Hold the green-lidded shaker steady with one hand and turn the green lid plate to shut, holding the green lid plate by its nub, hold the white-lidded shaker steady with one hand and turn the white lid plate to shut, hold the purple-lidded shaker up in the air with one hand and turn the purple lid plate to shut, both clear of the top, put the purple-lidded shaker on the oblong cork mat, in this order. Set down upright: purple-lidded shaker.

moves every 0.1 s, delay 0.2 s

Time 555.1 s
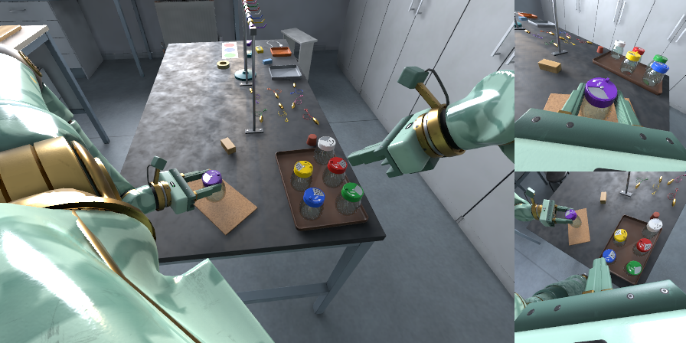C547 R542580331453577543567500574000e590556241 L472626360577527558560500420051e407541334

L500503500
L500503500
L500503500
L500499499
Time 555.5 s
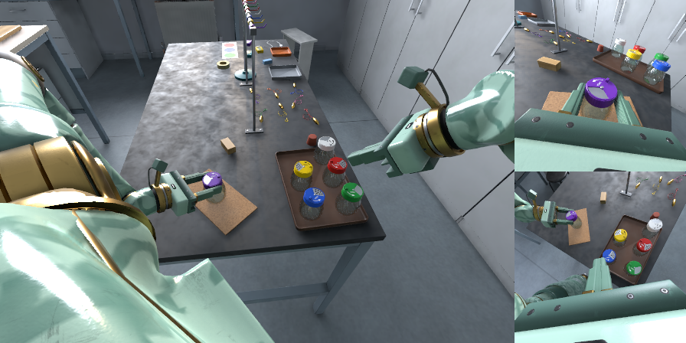C547 R542580331453577543567500574000e590556241 L472627360577527557560500420051e407543334

hold
hold
hold
hold
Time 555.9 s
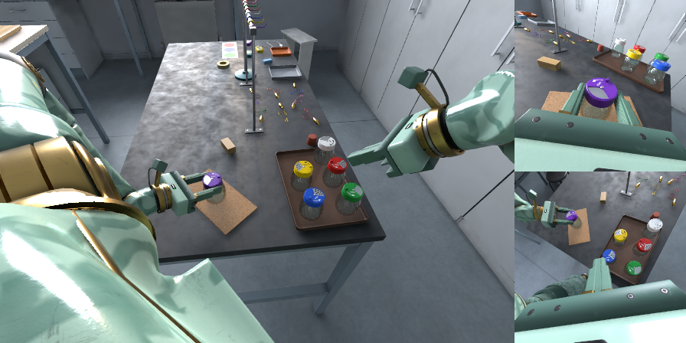C547 R542580331453577543567500574000e590556241 L472627360577527558560500420051e407543334

hold
L500500500500500500518
hold
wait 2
L498498498
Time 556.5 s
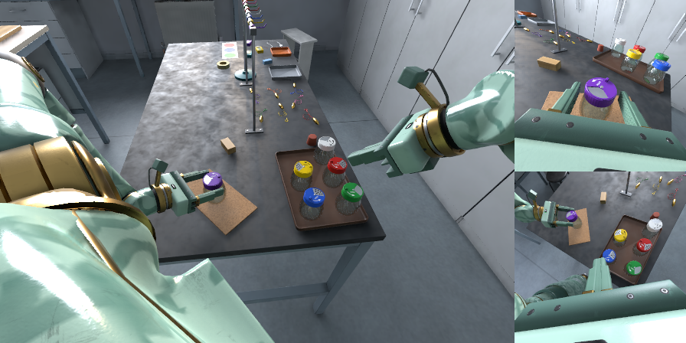C547 R542580331453577543567500574000e590556241 L472627360577528557560500420069e407543334

L494496495
L488493491
L480489485
L475485481
L473480479
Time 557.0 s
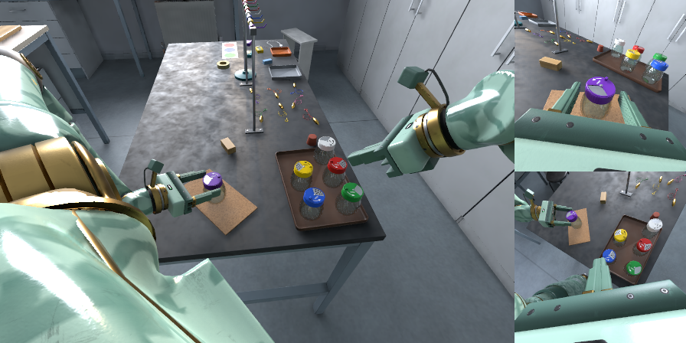C547 R542580331453577543567500574000e590556241 L468625357577528558560500420069e407539334

L475477480
L480476484
L487477490
L492481494
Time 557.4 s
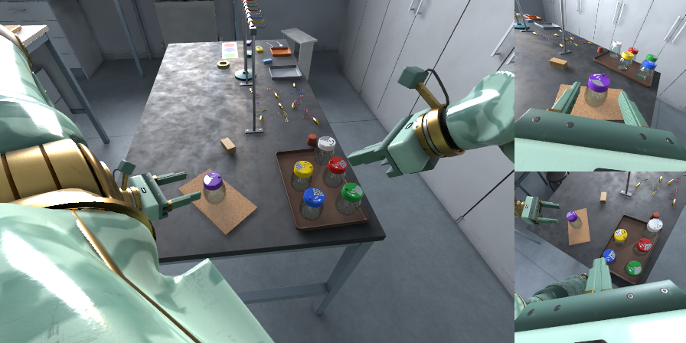C547 R542580331453577543567500574000e590556241 L457617349577528558560500420069e409530335

L495487496
L497492497
hold
hold
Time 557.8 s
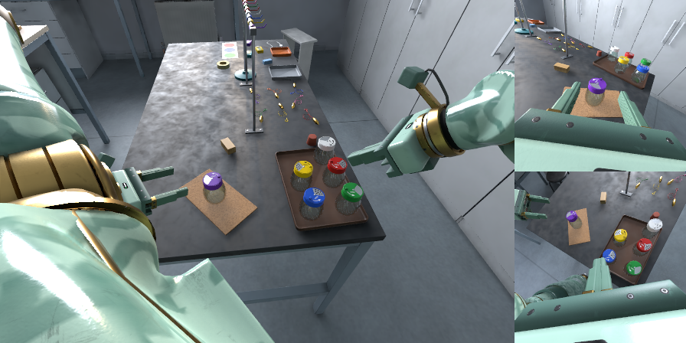C547 R542580331453577543567500574000e590556241 L454610347577528558560500420069e410524335

hold
hold
hold
hold
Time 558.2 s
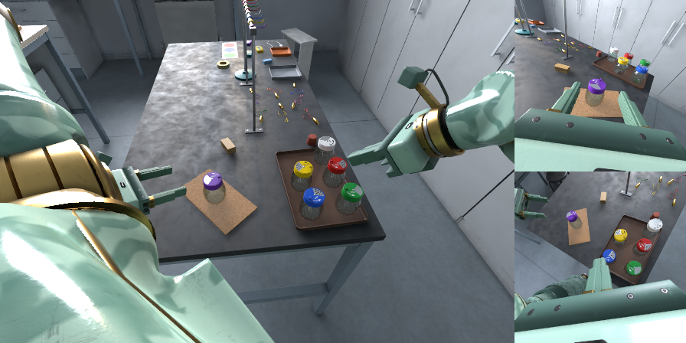C547 R542580331453577543567500574000e590556241 L454609346577528558560500420069e410524335

hold
hold
hold
hold
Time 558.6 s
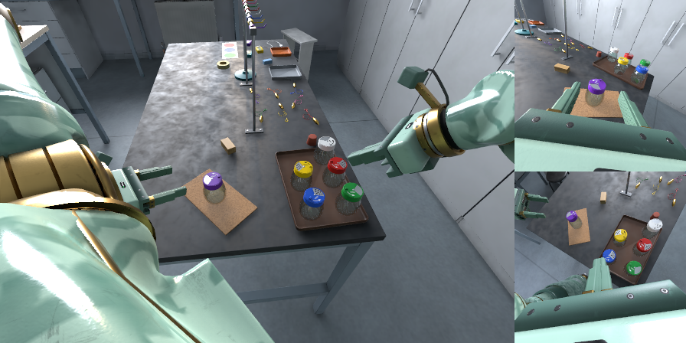C547 R542580331453577543567500574000e590556241 L454609346577528558560500420069e410524335

done
